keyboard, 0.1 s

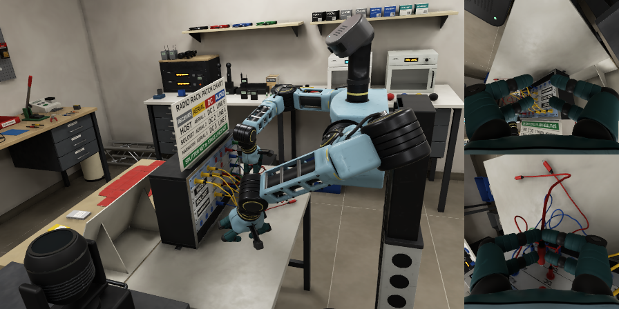R 46 604 1291, 16 86 49, -30 51 -81, 0, tips 19 -6 109, 19 7 109, -19 12 108, -19 -11 108. L -20 561 790, -17 84 52, -96 -1 -29, 21, tips 19 18 109, 19 -19 109, -19 -19 109, -19 19 109. Base. Camera 1607, -3 38 92, 100 8 0

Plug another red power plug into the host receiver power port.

R> a15 f1 w6 i1 L> x1
